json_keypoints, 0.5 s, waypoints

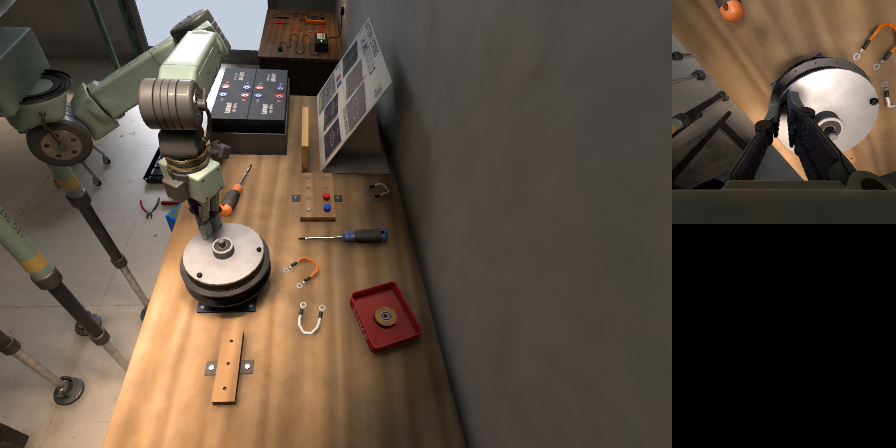R 532 -268 119, 0 0 -100, 77 -64 0, 8. Camera 649 -766 636, 18 66 -73, 98 -19 7
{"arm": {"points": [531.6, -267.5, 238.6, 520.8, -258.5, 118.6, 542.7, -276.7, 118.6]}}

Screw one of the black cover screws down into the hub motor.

{"arm": {"points": [529.7, -260.3, 237.5, 533.9, -248.7, 117.5, 526.3, -272.8, 117.5]}}
